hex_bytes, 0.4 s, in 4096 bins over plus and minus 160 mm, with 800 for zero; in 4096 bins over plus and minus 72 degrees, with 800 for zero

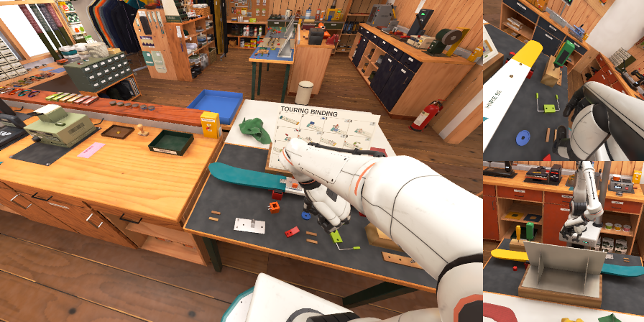R 283 583 300, 1 100 0, 86 -1 -52, 12, tips 24 43 154, 25 90 157, 9 61 105, -14 57 94, -30 56 84. Base. Camera 700, 0 70 71, 100 0 0

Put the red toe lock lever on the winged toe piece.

6AC6469807FD8079D1E9E800800800800800800800800800800800800800800800800800800
